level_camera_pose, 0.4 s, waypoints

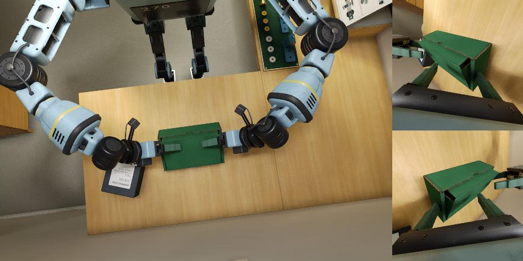R -102 818 46, 66 75 10, 74 -66 7, 91. L 63 816 66, -67 74 -8, 73 67 11, 91. Base. Camera 1827, 0 99 13, 100 0 0
R474704261566575510574434507091 L516704266433574492573567511091 B500500500

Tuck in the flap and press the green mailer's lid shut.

R477703255566571525574433493090 L515702260429570507570567525090
